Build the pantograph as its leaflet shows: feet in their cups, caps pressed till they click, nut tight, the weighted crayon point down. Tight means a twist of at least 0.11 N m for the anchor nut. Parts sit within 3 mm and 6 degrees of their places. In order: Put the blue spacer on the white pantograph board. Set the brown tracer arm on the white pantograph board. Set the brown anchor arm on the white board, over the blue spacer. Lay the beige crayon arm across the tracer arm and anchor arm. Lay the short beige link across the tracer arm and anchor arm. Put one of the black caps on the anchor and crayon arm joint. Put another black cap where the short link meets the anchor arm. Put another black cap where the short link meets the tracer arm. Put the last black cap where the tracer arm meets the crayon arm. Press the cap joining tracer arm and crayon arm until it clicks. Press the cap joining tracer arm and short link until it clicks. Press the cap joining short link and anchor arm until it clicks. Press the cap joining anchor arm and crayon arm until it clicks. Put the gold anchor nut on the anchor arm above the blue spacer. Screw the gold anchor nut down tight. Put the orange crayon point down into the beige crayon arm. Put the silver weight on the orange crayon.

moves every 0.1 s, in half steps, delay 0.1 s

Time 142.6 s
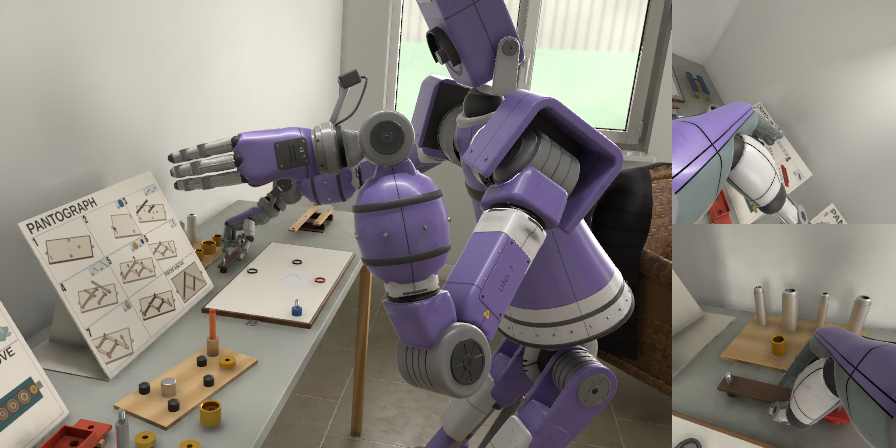C518 R440648630487584447403500524007t515531624i515562625m506544568r490540559e540589638 L461546451423528557560502580096t515512623i521394624m504394625r487393622e537605432

hold
Rm500500497r500501498
Rr500498500
hold
hold
Rr500498501
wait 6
R500478500
R500454500
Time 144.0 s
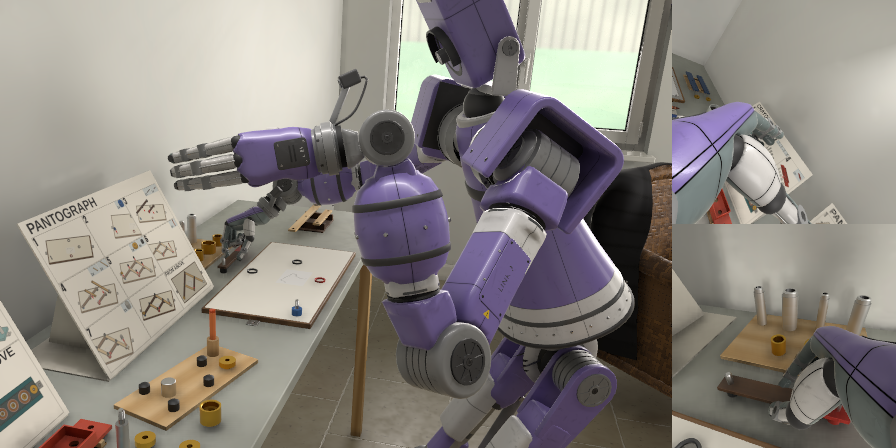C518 R440648630487584447403500524007t515531624i515562625m506544564r490538559e540589639 L461547451423528557560502580096t515512623i521394624m504394625r487393622e537605432

R505428503
R511416503
R516404503
R520408502
R518414503e519410527
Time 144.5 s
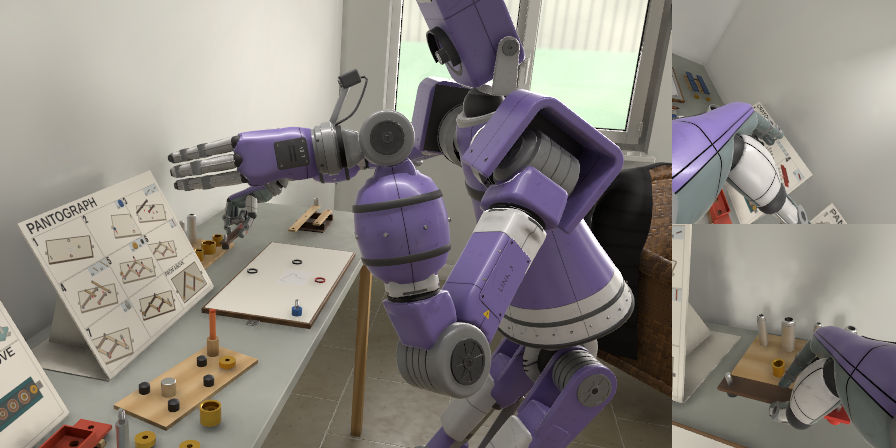C518 R442627631487584448403500524007t515531624i515562625m506544564r490538559e546572647 L461547451423528557560502580096t515512623i521394624m504394625r487393622e537605432

R515432501e514418518
R508458499e505454509
Re501490502
R500500500
hold
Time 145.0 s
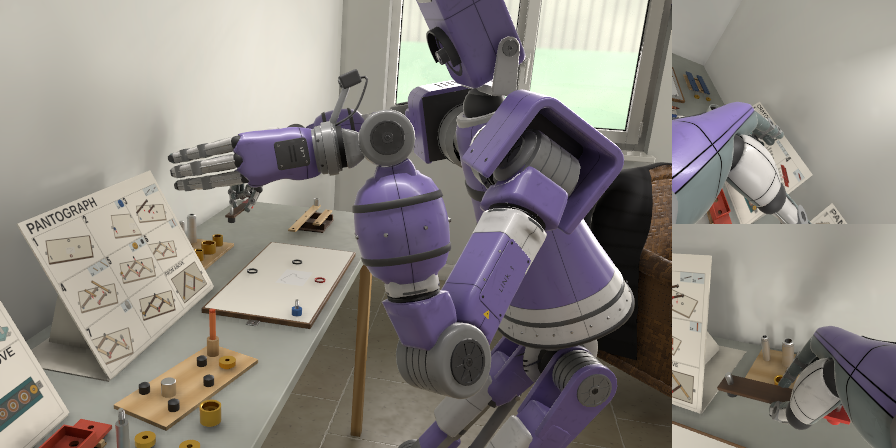C518 R445616631487584447403500524007t515531624i515562625m506544564r490538559e547561649 L461547451423528557560502580096t515512623i521394624m504394625r487393622e537605432

hold
B501502501
B502505503
B503510506
R499498498 B504514508
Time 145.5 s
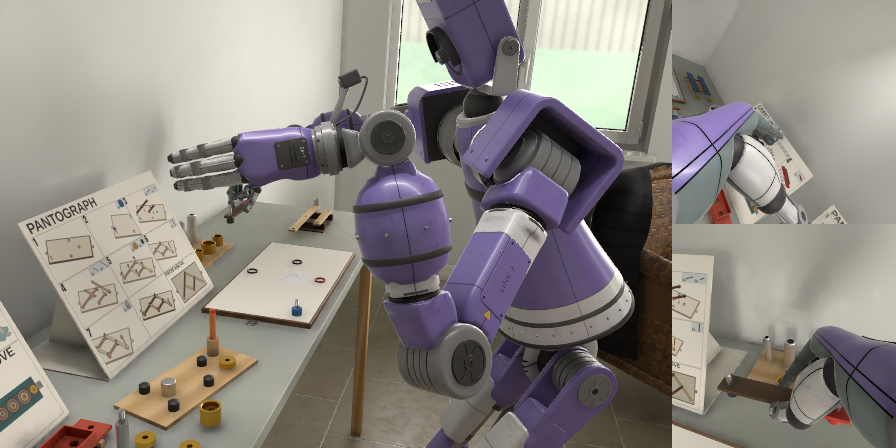C518 R443616628488584447403500523007t515531624i515562625m506544564r490538559e546562647 L461546448422528557559502580096t515512623i521394624m504394625r487393622e537605429

B506518510
B507521512
B508524514
B509527516
B511531518
